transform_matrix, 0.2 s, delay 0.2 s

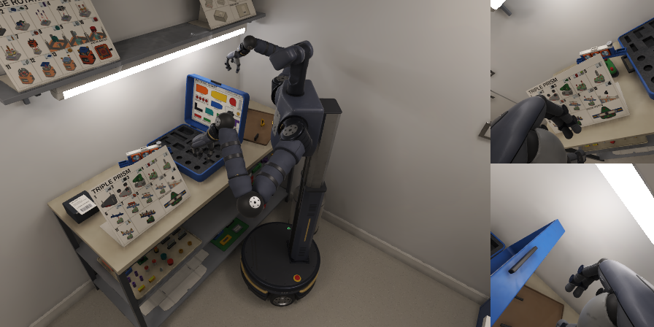R 319 -550 448, -2 -17 -98, 81 -58 8, 39, tips 15 20 124, 24 74 125, 6 74 125, -10 40 66, -21 39 59. L 438 200 389, -1 0 -100, -94 34 1, 21, tips 15 -29 125, 24 -65 125, 7 -65 125, -10 -41 66, -21 -39 60. Base. Camera 311 1216 1192, -3 -77 -64, -100 3 2
right matrix: 0.585 0.810 -0.022 0.319 0.796 -0.580 -0.175 -0.550 -0.155 0.085 -0.984 0.448; gripper: 0.039; thumb: 0.015 0.020 0.124; index: 0.024 0.074 0.125; middle: 0.006 0.074 0.125; ring: -0.010 0.040 0.066; little: -0.021 0.039 0.059
left matrix: -0.342 -0.940 -0.006 0.438 -0.940 0.342 0.003 0.200 0.000 0.007 -1.000 0.389; gripper: 0.021; thumb: 0.015 -0.029 0.125; index: 0.024 -0.065 0.125; middle: 0.007 -0.065 0.125; ring: -0.010 -0.041 0.066; little: -0.021 -0.039 0.060
base: 0.000 0.000 0.000

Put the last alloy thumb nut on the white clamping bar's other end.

right matrix: 0.585 0.810 -0.023 0.321 0.796 -0.580 -0.176 -0.549 -0.156 0.085 -0.984 0.448
left matrix: -0.342 -0.940 -0.005 0.438 -0.940 0.342 0.002 0.202 0.000 0.005 -1.000 0.389; gripper: 0.022; thumb: 0.015 -0.028 0.125; index: 0.024 -0.066 0.126; little: -0.022 -0.039 0.059
base: 0.000 0.000 -0.055
